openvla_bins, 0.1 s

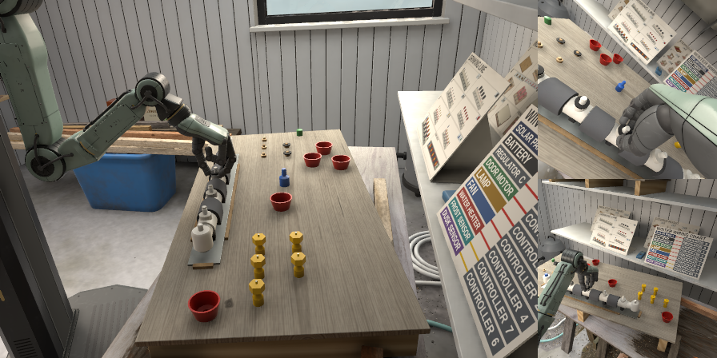R -142 -27 1108, 6 89 44, 100 -6 -3, 20, tips 19 33 149, 31 72 150, 8 72 150, -13 50 71. Base. Camera 1264, -7 -90 -44

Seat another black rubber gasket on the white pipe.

128 128 128 128 128 128 11 129 127 128 128 129 129 128 129 128 128 128 128 128 128 128
